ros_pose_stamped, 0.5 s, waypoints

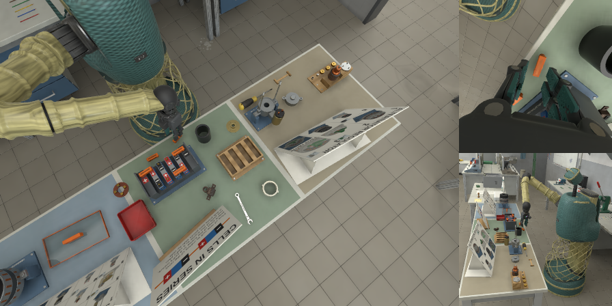R 556 -94 69, 4 -16 -99, 96 27 0, 37. Base. Camera 1000 -151 960, -23 20 -95, 64 77 1
pose: {position: {x: 0.5564, y: -0.0939, z: 0.0687}, orientation: {x: 0.602, y: 0.795, z: -0.051, w: 0.063}}
gripper: {position: 0.0368}
base: {forward: 0.0000, left: 0.0000, turn_left: 0.000}

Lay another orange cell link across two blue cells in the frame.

pose: {position: {x: 0.5616, y: -0.0928, z: 0.0235}, orientation: {x: 0.605, y: 0.792, z: -0.051, w: 0.063}}
gripper: {position: 0.0248}
